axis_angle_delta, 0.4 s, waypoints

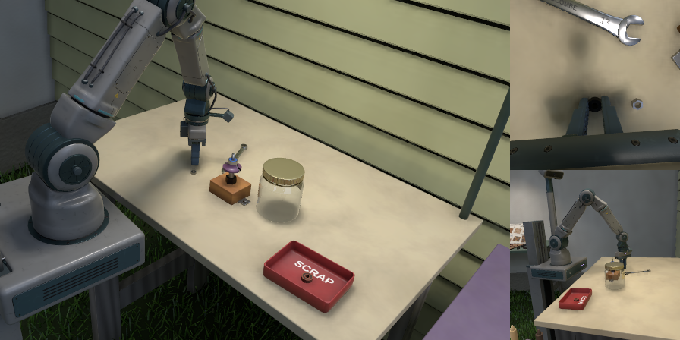R 495 127 14, 0 0 -100, -57 -82 0, 18. Base. Camera -291 -865 763, 62 59 -52, 73 -67 11

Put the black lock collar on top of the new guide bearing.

position: 0.0 0.0 1.3; rotation: 0.14 -0.84 0.52 0.1; gripper: 0.0
base: 0.0 0.0 0.0
